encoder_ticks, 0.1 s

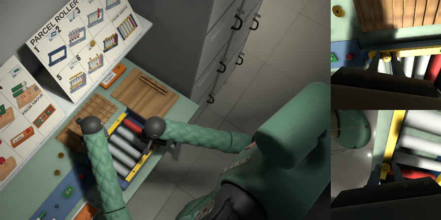R joints 4 6 -38 114 7 -113 98, 505 30 80, 1 0 -100, 84 54 0, 31. L joints 17 22 -27 101 27 -106 17, 691 200 81, 0 0 -100, -22 -98 0, 31. Torso joints 934. Base. Camera 129 505 1742, 25 -35 -90, -75 -66 5
2089,2114,1621,3349,2126,763,3159,31,2242,2293,1746,3202,2357,843,2243,31,934,0,0,2048

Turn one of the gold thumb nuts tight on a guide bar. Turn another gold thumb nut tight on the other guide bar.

2150,2184,1545,3350,2224,782,2938,38,2212,2225,1819,3202,2268,810,2496,31,933,0,0,2048
